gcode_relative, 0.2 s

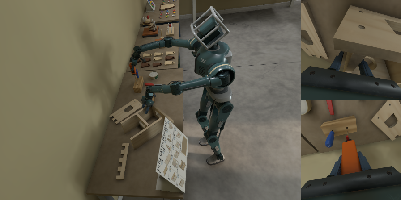R 644 -419 273, 41 -10 -90, 24 97 0, 42. L 620 10 107, 45 22 -87, -45 89 0, 45. Base. Camera 547 1269 1386, 0 -73 -68, -97 16 -17

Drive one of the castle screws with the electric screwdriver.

T1 G91 G1 X0.0 Y0.0 Z0.0 A0.0 B0.0 C0.0 S32.2
T2 G91 G1 X0.3 Y-0.3 Z-1.0
